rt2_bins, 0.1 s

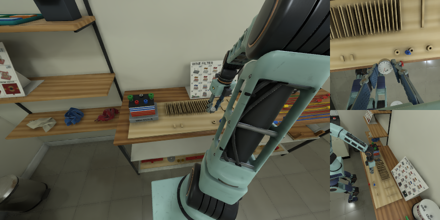R 414 -218 173, 0 -1 -100, 12 -99 1, 40. Base. Camera 0 124 639, 68 -9 -73, -14 -99 0

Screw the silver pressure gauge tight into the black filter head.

0 131 143 131 128 128 156 199 128 128 128
